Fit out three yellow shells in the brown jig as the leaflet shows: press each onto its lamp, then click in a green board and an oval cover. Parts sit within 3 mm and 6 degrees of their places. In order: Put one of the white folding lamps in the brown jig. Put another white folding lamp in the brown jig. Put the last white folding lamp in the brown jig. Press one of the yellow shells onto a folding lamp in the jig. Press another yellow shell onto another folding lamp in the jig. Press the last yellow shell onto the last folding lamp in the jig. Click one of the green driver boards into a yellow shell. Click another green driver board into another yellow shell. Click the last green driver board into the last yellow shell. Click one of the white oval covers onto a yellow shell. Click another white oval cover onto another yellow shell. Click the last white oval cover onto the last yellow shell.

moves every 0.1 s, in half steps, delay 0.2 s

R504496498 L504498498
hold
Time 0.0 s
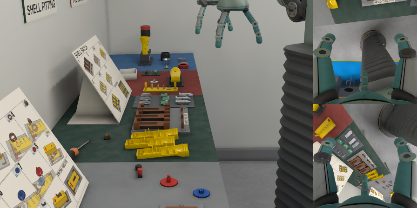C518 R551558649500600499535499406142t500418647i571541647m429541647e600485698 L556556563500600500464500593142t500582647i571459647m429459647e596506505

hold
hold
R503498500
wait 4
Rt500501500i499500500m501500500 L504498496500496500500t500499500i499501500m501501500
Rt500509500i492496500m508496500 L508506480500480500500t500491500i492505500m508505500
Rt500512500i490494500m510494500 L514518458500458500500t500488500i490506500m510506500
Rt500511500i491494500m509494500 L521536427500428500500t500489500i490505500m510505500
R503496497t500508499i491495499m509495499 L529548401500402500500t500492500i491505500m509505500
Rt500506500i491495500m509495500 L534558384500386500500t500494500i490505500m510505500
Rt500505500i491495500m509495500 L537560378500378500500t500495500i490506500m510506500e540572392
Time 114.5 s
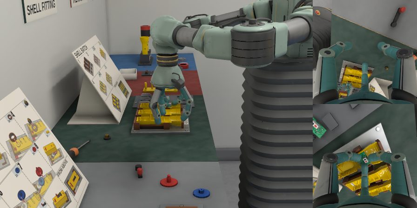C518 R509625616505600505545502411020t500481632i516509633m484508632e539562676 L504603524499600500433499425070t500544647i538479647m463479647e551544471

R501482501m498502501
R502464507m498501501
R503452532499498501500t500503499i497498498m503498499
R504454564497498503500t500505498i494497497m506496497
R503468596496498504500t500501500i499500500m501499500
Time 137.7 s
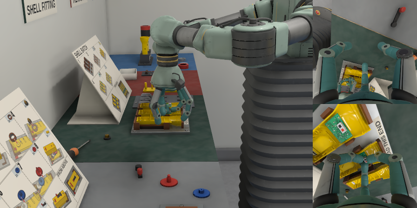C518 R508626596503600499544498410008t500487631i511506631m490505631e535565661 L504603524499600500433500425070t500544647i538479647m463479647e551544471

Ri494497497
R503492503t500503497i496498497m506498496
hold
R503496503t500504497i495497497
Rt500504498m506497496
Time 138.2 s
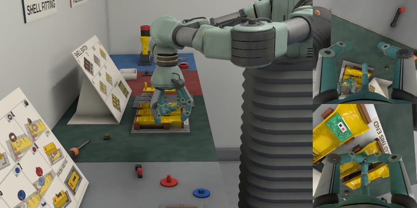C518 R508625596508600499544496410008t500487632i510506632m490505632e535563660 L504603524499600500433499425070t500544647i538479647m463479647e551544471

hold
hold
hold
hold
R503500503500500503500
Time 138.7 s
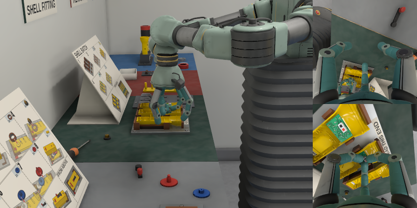C518 R508624596508600499544496410008t500487632i511506632m490505632e535563660 L504603524499600500433499425070t500544647i538479647m463479647e551544471

R504500501500500506500
R503502503500500508500
R504502501
R503502503500500506500t500503498i496498498m505498497
Rt500501499i499499499m502499499
R501500501500500503500t500499500i501500500m499500500
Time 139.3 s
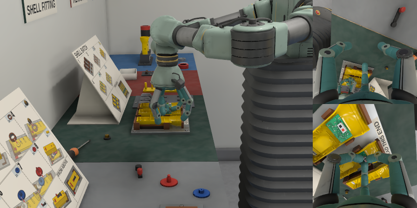C518 R508625596505600500544498410008t500487632i511506632m490505632e535564661 L504603524499600500433499425070t500544647i538479647m463479647e551544471

Rt500498500i502501500m498501500
Rt500496500i503502500m497502500
Rt500495500i504503500m496503500
Ri504503500m495503500
Rt500497501i503502501m495503501
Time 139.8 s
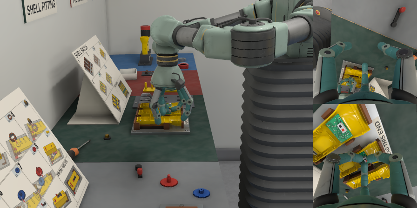C518 R508625596503600500544498410012t500485632i512507632m488506632e535564661 L504603524499600500433499425070t500544647i538479647m463479647e551544471

Rt500497501m496503501
hold
R503494503t500498501
R503480503
R502462507t500500501i499500500
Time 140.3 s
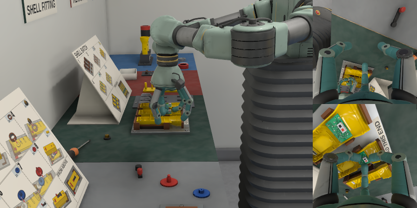C518 R508625596503600500544498410022t500481632i516509633m483510632e535564661 L504603524499600500433499425070t500544647i538479647m463479647e551544471

R495452531500498500500t500503499i497498498m503498498
R490452564499494501500t500505497i494496496m506496496
R484466597500492503500t500501499i499499499m501499499
R480480618500490503500t500499501i502501502m500500502
R476492628500490503500
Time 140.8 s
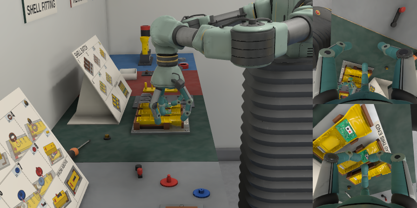C518 R507619600503600500545499411018t500483632i514508631m485509631e535560664 L504603524499600500433500425070t500544647i538479647m463479647e551544471

R475496633500490503500
R476498631500488503500i501501500
R475498630501488501500
R476506625501488501500
R479514617501490501500
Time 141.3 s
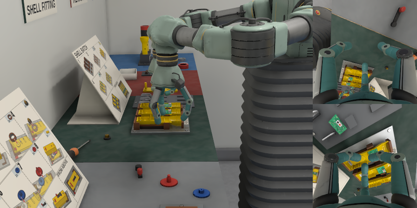C518 R502617624501600500551499414020t500482633i515509633m485509633e541556683 L504603524499600500433499425070t500544647i538479647m463479647e551544471

R486530585
R493540551
R498534520
hold
hold
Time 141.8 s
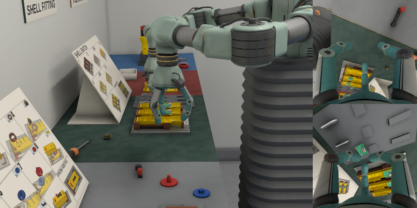C518 R497621645500600500556500417020t500482633i516509632m485509633e547556695 L504603524499600500433499425070t500544647i538479647m463479647e551544471

hold
R503498500
hold
hold
hold
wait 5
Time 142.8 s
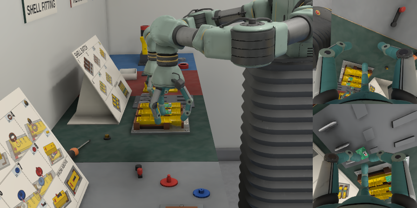C518 R497624645500600500556500417020t500482633i516509632m485509633e548557695 L504603524499600500433499425070t500544647i538479647m463479647e551544471

R501498499
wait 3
R503516500
R501532499
R501542499
R500538500
R500524500
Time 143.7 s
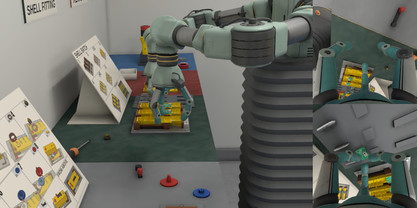C518 R497626645500600500556500417020t500482633i516509632m485509633e548558694 L504603524499600500433499425070t500544647i538479647m463479647e551544471

hold
hold
R503498500t500505500i497498500m504498500
Ri496498500m505497500
Rt500505500
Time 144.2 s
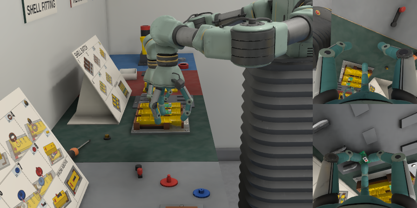C518 R497631645500600500556500417020t500482633i516509632m485509633e548561693 L504603524499600500433499425070t500544647i538479647m463479647e551544471

Rt500505500i496498500m505497499
Ri496497500
Rt500500499i499499499m502499499
Rt500501498i496497497m504498497
Rt500504496i494496495m506497495
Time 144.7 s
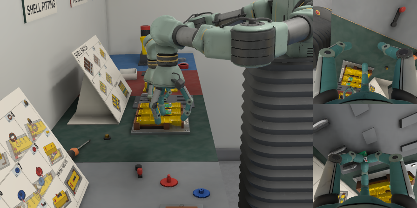C518 R497631645500600500556500417009t500488633i512507633m490505633e548562693 L504603524499600500433499425070t500544647i538479647m463479647e551544471

Ri493496495m507497495
Rm505498497
Rt500503498i495496496m504499498
Rm503500499
Ri497495497m499502501
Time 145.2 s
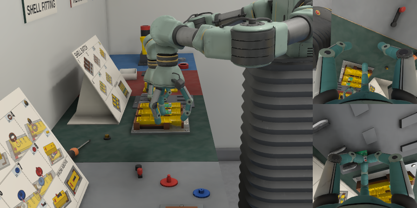C518 R497631645500600500556500417006t500488632i511507632m492503631e548562693 L504603524499600500433499425070t500544647i538479647m463479647e551544471

hold
hold
R501476501i498495497m501499499
R503452497
R503424479
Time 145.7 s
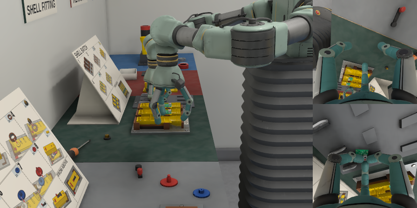C518 R497631645500600500556500417006t500488632i510508632m493505631e548562693 L504603524499600500433499425070t500544647i538479647m463479647e551544471

R510416452500502500500m502499499
R514434415500504500500i497494496
R520462385500506500500m501499499e461500433
R522486365500508500500
R522494356500508500500
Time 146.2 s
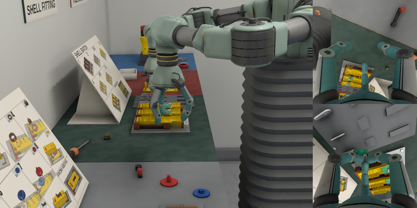C518 R498619636500600500555500417005t500488632i510507632m495503630e545555691 L505603524499600500433499425070t500544647i538479647m463479647e551544471

R523496355499508501500
R524498353499508501500t500504497m501499499
R526498355499508501500
R525498356500508500500i496494496m502499499
R525498356500508500500
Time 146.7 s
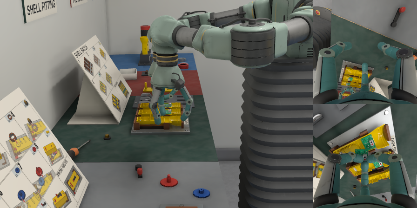C518 R502618608499600500550501414005t500488632i510507632m495503630e537558672 L504603524499600500433499425070t500544647i538479647m463479647e551544471

R522500362499508501500
R519510386499506501500
R514518420t500504498i497495497m501500499
R510518457t500503498i498495497m499500500
R505510483497502500500
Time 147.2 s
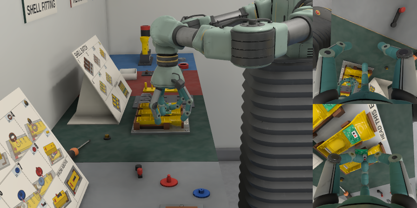C518 R507619580499600500546501411005t500488632i511507632m495503630e532559648 L504603524499600500433500425070t500544647i538479647m463479647e551544471

Rm500500499
Rm501500500
R501498501500500500500
hold
Ri496496497
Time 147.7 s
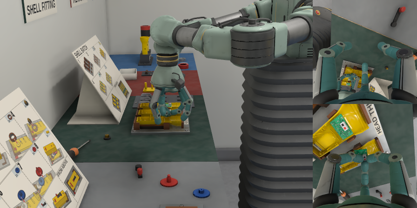C518 R507621576500600499545500411005t500488632i511506632m495503629e533561643 L504603524499600500433499425070t500544647i538479647m463479647e551544471

Rm501500499
R503496503m501499499
Rt500504498
hold
hold
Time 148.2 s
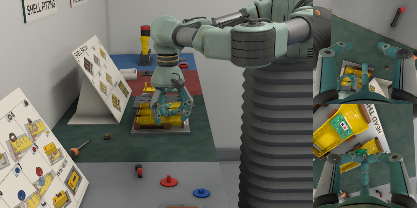C518 R507621576500600500545500411005t500488632i511506632m495503629e533561643 L504603524499600500433499425070t500544647i538479647m463479647e551544471

Ri496495496
hold
R501498501501496501500
R503498500501492501500
R503498500501488501500
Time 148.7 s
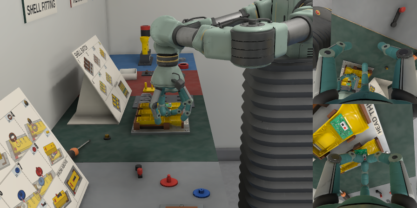C518 R507621576500600500545500411005t500488632i511506632m495503630e533561643 L504603524499600500433499425070t500544647i538479647m463479647e551544471

R503496500501486501500
R503496500503484500500
R503496500503484500500
R504496498503484500500
R504496498501484501500
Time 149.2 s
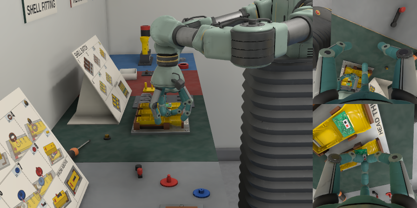C518 R507621576499600501553502415005t500488632i511506632m495503630e533560642 L504603524499600500433499425070t500544647i538479647m463479647e551544471

R504496498501484501500
R503496500501484501500
R503496500501484501500
R503498500501484501500i496496497m501499498
R503498500501484501500
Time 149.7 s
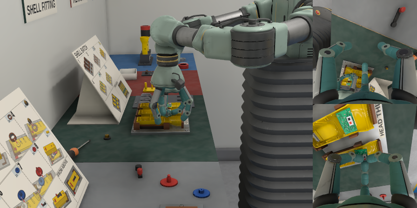C518 R508621576498600503562503421005t500488632i511506632m495503630e532559641 L504603524499600500433499425070t500544647i538479647m463479647e551544471

R503496500503486500500
R503496500503486500500
R503496500503486500500t500502498i497496498m500499500
R503496500501484501500
R503498500503484503500
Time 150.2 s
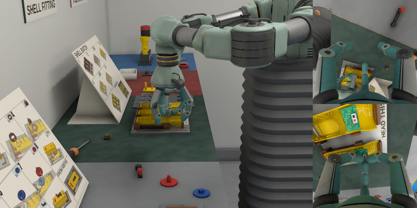C518 R508621575498600504570505428005t500488632i511506632m495503628e532557640 L504603524499600500433499425070t500544647i538479647m463479647e551544471

R503506500501488501500t500504498i496496497m501500500
R503516500501492501500
R500520500
R500520500t500503498i497497498
R501512501500498500500t500501499i499499499
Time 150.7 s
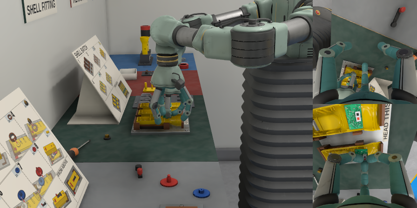C518 R508622575497600505576506435004t500488633i511506632m495502629e532557639 L504603524499600500433499425070t500544647i538479647m463479647e551544471

Rt500499500i501500500m499500500
Rt500497500i502501500m498501500
Rt500496500i504502500m496502500
Rt500495500i505503500m495503500
R501498501t500495500i503502500m493504502
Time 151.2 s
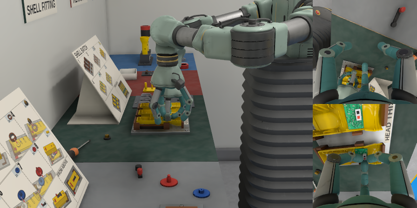C518 R507625575496600505576506436007t500486632i512507632m494503629e532559638 L504603524499600500433499425070t500544647i538479647m463479647e551544471

Rt500497500m494504503
R501496501t500499500m495503503
R501488501500502500500m497502502
R503480503499504501500m498502501
R503480503499508501500
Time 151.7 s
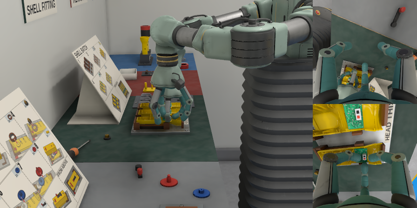C518 R507625575497600505576506436019t500481632i515509632m486507632e532559638 L504603524499600500433499425070t500544647i538479647m463479647e551544471

R502486504497510500500t500501500
R502494504499512499500
R502496504499512499500
R502498504499512499500
R502496504497512500500
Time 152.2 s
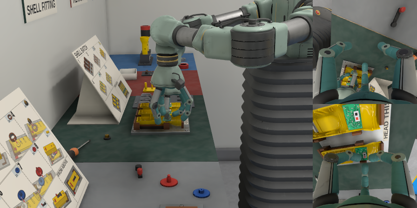C518 R507623575497600505572505431020t500482632i515509632m485509632e532558639 L504603524499600500433499425070t500544647i538479647m463479647e551544471

R502496504497514500500
R502496504497514500500
R502498504499514499500
R502498504499512499500
R502498504499512499500
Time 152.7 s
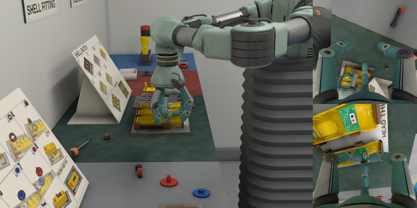C518 R507622575498600503566504425020t500482632i515509632m485509632e532558640 L504603524499600500433499425070t500544647i538479647m463479647e551544471

R502498504497512500500
R502496504497512500500
R503496503497512500500
R503496503497512500500
R503498503499512499500
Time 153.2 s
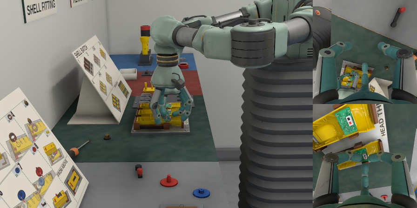C518 R507622576499600502559503420020t500482632i515509632m485509632e532560641 L504603524499600500433499425070t500544647i538479647m463479647e551544471

R502498504499512499500
R502496504499514499500
R502496504497514500500
R502496504497514500500e504514504
R502498504497512500500
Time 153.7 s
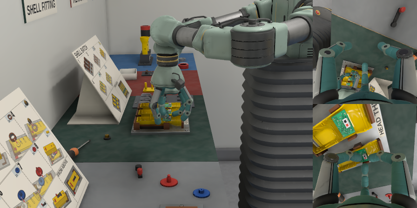C518 R507622576500600501552501415020t500482632i515509632m485509632e533560642 L504603524499600500433500425070t500544647i538479647m463479647e551544471

R503498503499510499500
R503498503500508500500
hold
hold
hold
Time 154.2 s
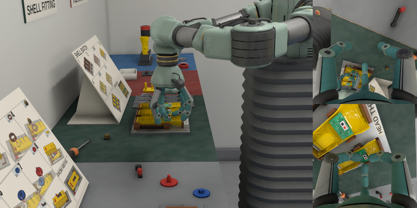C518 R507622576500600500545500411020t500482632i515509632m485509632e533562642 L504603524499600500433499425070t500544647i538479647m463479647e551544471

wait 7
R502498504500502500500
R502498504500504500500
R502500504500508500500
R502500504500508500500
R502500504500508500500
R502500504500508500500
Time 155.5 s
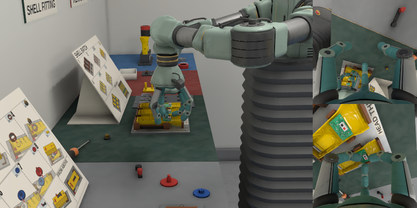C518 R507622577500600500543500410020t500482632i515509632m485509632e533562642 L504603524499600500433499425070t500544647i538479647m463479647e551544471

R503506503
R501512501500504500500
R501512501
hold
hold
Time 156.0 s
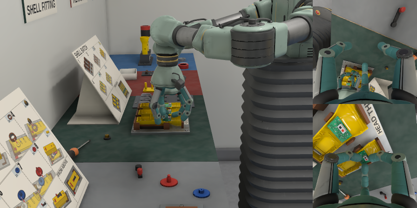C518 R507624577500600500539500408020t500482632i515509632m485509632e533564642 L504603524499600500433499425070t500544647i538479647m463479647e551544471

Rt500504500i497498500m503498500
Rt500505500i496498500m504498500
Ri496498500m504498500
Rt500504500i496497500m504498500
Rt500504500i496497500m504497500
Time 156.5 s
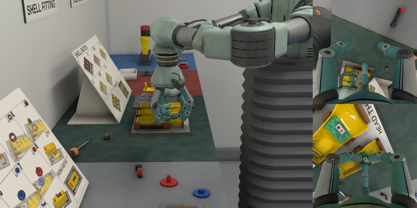C518 R507625577500600500538500408015t500485632i513508632m486508632e534564642 L504603524499600500433499425070t500544647i538479647m463479647e551544471

Rt500500499i498499499m502499499
Rt500502497i496497496m504498496
Rt500503496i494497494m505497495
Ri495497495
R503494503t500505498i494497496m505497497
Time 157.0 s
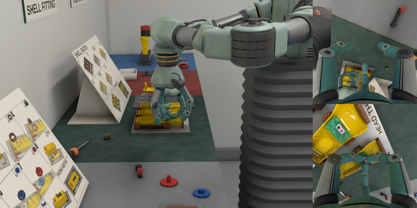C518 R507625577500600500538500408009t500487632i511506632m490506632e534564642 L504603524499600500433499425070t500544647i538479647m463479647e551544471

R504490501499496501500i494497497
R504488501499494501500
R504488501499492501500t500503498i495497497m505498497
R503490503500494500500i496497497
R503492503500494500500t500503498
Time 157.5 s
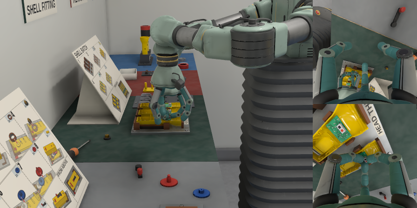C518 R507624577500600500540500408008t500488632i510507632m489506632e533564643 L504603524499600500433499425070t500544647i538479647m463479647e551544471

R503494503500492500500m504498497
R504494501
R504494501500494500500
hold
hold
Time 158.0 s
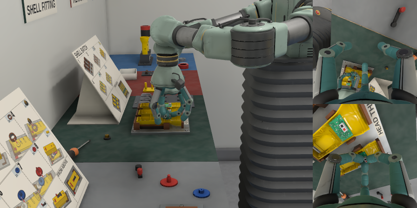C518 R507623577500600500545500410008t500488632i511506632m490506632e533563643 L504603524499600500433499425070t500544647i538479647m463479647e551544471

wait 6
R503498503503500503500
R502498504506498503500
R502502504507498504500
R500508503507498501500
R500514503504498501500
